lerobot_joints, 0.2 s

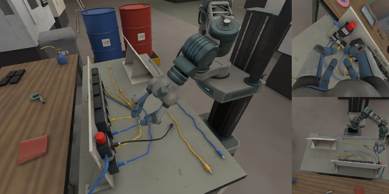R joints -12 -48 19 92 46 35 109, 635 333 277, 67 -1 -74, 3 -100 4, 34, tips 0 -26 158, 27 0 158, 0 27 157, -26 0 158. Torso joints 583. Base. Camera 693 653 632, -18 -74 -65, -96 28 -6
{"j1.pos": -11.8, "j2.pos": -48.1, "j3.pos": 19.0, "j4.pos": 92.0, "j5.pos": 45.6, "j6.pos": 34.8, "j7.pos": 109.0, "grip.pos": 21, "thumb_x.pos": 0.0, "thumb_y.pos": -26.1, "thumb_z.pos": 157.7, "index_x.pos": 26.7, "index_y.pos": 0.0, "index_z.pos": 157.7, "middle_x.pos": 0.0, "middle_y.pos": 26.5, "middle_z.pos": 157.5, "ring_x.pos": -26.4, "ring_y.pos": 0.0, "ring_z.pos": 157.7, "t1.pos": 583.4, "forward.pos": 0.0, "left.pos": 0.0, "turn_left.pos": 0.0}

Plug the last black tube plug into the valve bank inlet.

{"j1.pos": -12.6, "j2.pos": -48.2, "j3.pos": 17.4, "j4.pos": 94.0, "j5.pos": 46.7, "j6.pos": 37.3, "j7.pos": 91.3, "grip.pos": 21, "thumb_x.pos": 0.0, "thumb_y.pos": -26.1, "thumb_z.pos": 157.7, "index_x.pos": 27.3, "index_y.pos": 0.0, "index_z.pos": 157.4, "middle_x.pos": 0.0, "middle_y.pos": 26.9, "middle_z.pos": 157.8, "ring_x.pos": -26.5, "ring_y.pos": 0.0, "ring_z.pos": 158.0, "t1.pos": 583.4, "forward.pos": 0.3, "left.pos": 0.0, "turn_left.pos": 0.0}
